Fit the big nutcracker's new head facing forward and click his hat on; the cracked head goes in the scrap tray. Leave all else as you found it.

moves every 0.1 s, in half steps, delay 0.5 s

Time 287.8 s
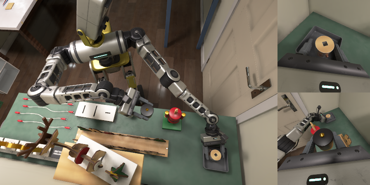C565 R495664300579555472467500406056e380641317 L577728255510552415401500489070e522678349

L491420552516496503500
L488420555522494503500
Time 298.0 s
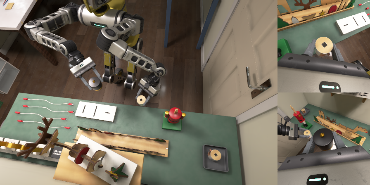C565 R438664334555555437425500434056e347641406 L488707330453571448426500567050e455631376

B526502574
B525502570
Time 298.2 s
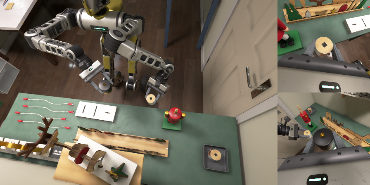C565 R452664330562555444433500426056e353641391 L502707332459571443419500558050e464631374

B523501564
B520501557
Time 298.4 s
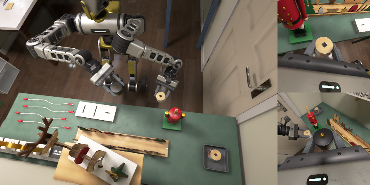C565 R467664327568555452442500418056e361641376 L517707335466571438412500548050e473631372

B516501549
B513501539
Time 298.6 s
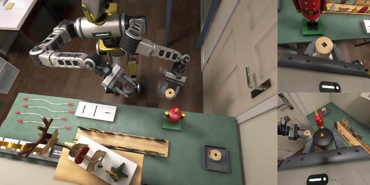C565 R478664327572555458450500414056e366641369 L526707339472571436408500540050e478631372

B510500529
R497500499 L497500499 B507500519
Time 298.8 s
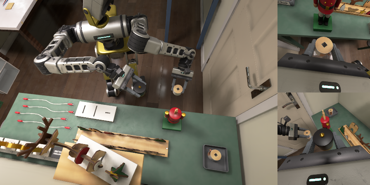C565 R493664327577555467461500408056e380641352 L540707346480571433404500528050e490631373

hold
R497498499 L497498499
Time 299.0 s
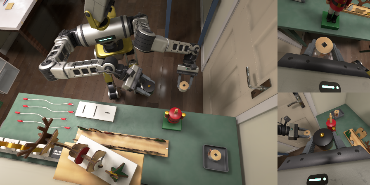C565 R503664329579555473468500405056e388641345 L548707351485571431402500521050e496631374

L497498499
hold
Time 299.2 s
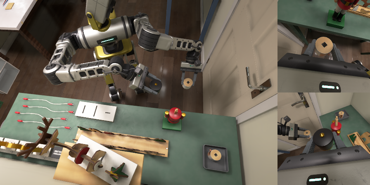C565 R509664330580555477472500404056e393641341 L553707354489571431401500516050e499631375

hold
hold
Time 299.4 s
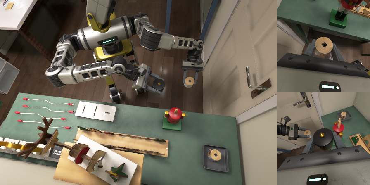C565 R510664330580555478474500403056e394641340 L554707355490571431401500514050e500631375

hold
L497490492498504501500
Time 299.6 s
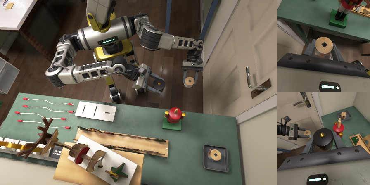C565 R510664330581555478474500403056e394641340 L553707355490571431401500515050e500631375

L491474480494508502500
L480444456488518502500
L469416437484528504500
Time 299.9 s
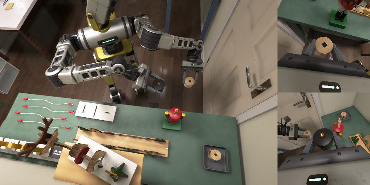C565 R510664330580555478474500403056e394641340 L553707355490571431401500515050e500631375

L461398427481532505500
L458390426481534507500
L457386428482532509500
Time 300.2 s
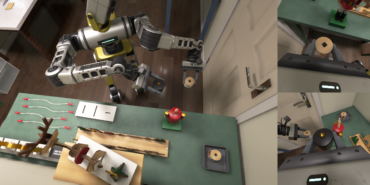C565 R510664330580555478474500403056e394641340 L553706354488570430401500516050e499630375

L458384432484532508500
L456390431486534507500
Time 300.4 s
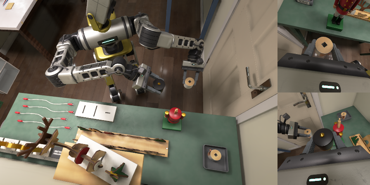C565 R510664330580555478474500403056e394641340 L550699348482567428403500524050e497627377

L455400429489536506500
L455430427496538501500
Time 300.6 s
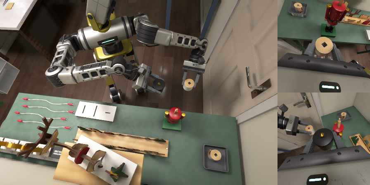C565 R510664330580555478474500403056e394641340 L546687340472561426407500536050e496623379

L456458425503538497500
L460486425506536494500
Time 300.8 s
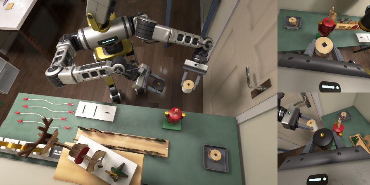C565 R510664330580555478474500403056e394641340 L541675332461556427412499547050e495620381

L465512432507534491500
L472526446507528491500
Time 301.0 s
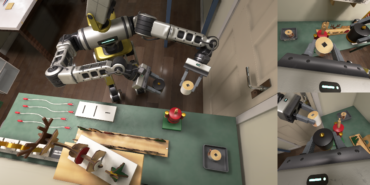C565 R510664330580555478474500403056e394641340 L537663325450552431419500559050e497619382

L485526469504516494500
L496518489
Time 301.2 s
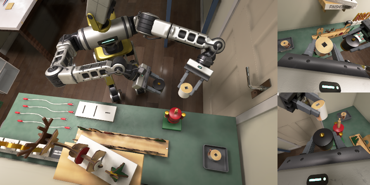C565 R510664330580555478474500403056e394641340 L532656317440552439428500570050e501621381

hold
L500504500
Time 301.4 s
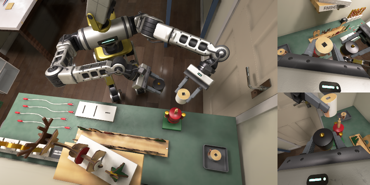C565 R510664330580555478474500404056e394641340 L527655309434556449439500579050e506627379

hold
hold
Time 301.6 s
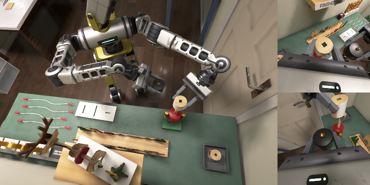C565 R510664330580555478474500403056e394641340 L525658304432559457447499585050e510632377

L501502502
L501504502499498498500
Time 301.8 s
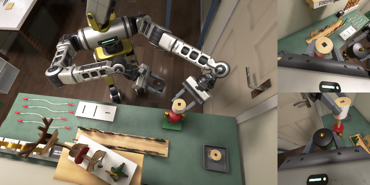C565 R510664330580555478474500403056e394641340 L525660303432559458447500585050e510632377

L498510501
L498518501
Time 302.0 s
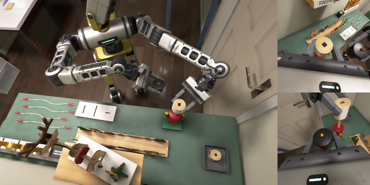C565 R510664330580555478474500403056e394641340 L524660303432559457447500585050e510632377

L500524500
L500524500
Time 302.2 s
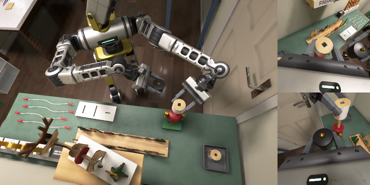C565 R510664330580555478474500403056e394641340 L525660304432559457447500585050e510632377

L498524501
L500524500
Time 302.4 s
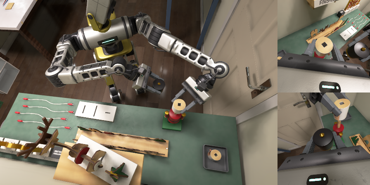C565 R510664330580555478474500403056e394641340 L524661304432560457446500584050e509632377

L500526500
L501528502
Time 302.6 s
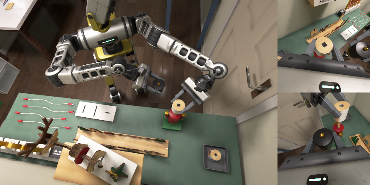C565 R510664330580555478474500403056e394641340 L524664304432560457446500584050e508632376

L501532502
L500534500
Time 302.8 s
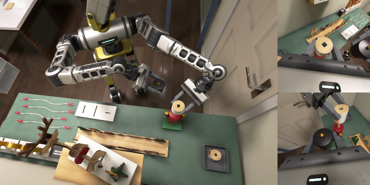C565 R510664330580555478474500403056e394641340 L524666304432560457446500584050e507633375

L500536500
L500534500
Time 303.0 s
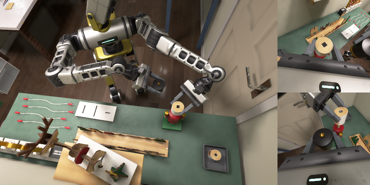C565 R510664330580555478474500403056e394641340 L524669304432560457446500584050e507634375

L500524500
L500512500
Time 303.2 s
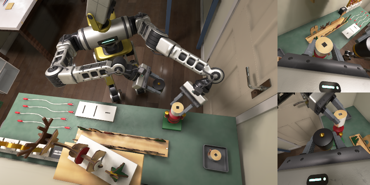C565 R510664330580555478474500403056e394641340 L524673304432559456446500584050e506635374

L500504500
hold
